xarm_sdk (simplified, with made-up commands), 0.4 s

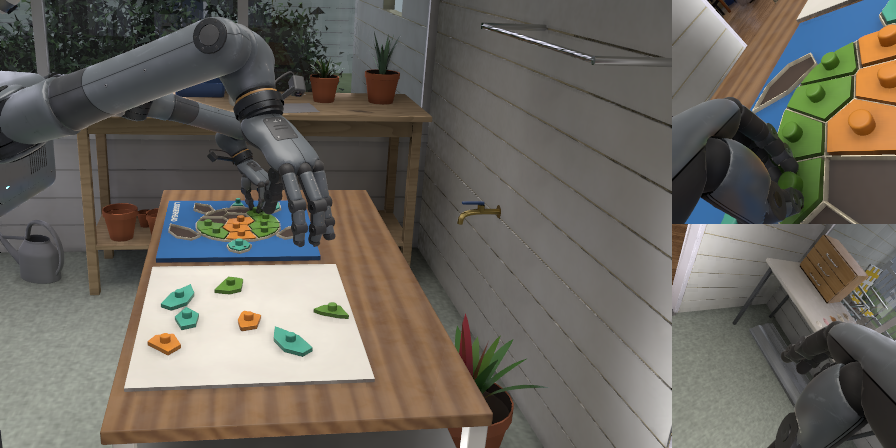R 739 -431 1230, 0 0 -100, 69 -72 0, 96, tips 17 -13 122, 29 106 123, 6 107 125, -18 107 121. L 460 689 843, 2 -1 -100, -90 44 -2, 13, tips 16 -31 123, 25 -61 125, 6 -60 125, -14 -43 57. Base. Camera 871 -1325 1560, -8 93 -35, 99 10 4
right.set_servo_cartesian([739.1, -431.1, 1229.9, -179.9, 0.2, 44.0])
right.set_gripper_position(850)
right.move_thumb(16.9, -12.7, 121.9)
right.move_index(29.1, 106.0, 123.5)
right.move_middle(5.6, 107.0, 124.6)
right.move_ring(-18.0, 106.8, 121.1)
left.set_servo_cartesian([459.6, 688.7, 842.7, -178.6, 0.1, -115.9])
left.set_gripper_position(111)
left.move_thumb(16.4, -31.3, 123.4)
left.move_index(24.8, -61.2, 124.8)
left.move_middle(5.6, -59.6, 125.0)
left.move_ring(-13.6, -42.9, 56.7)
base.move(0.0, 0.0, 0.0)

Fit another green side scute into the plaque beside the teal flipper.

right.set_servo_cartesian([739.5, -430.7, 1230.0, -179.9, 0.2, 44.0])
right.move_index(29.1, 105.9, 123.5)
left.set_servo_cartesian([459.8, 688.5, 848.5, -178.6, 0.1, -115.9])
left.set_gripper_position(325)
left.move_thumb(16.4, -16.7, 123.3)
left.move_index(26.0, -73.4, 124.9)
left.move_middle(5.6, -74.7, 125.1)
left.move_ring(-13.6, -41.9, 61.7)
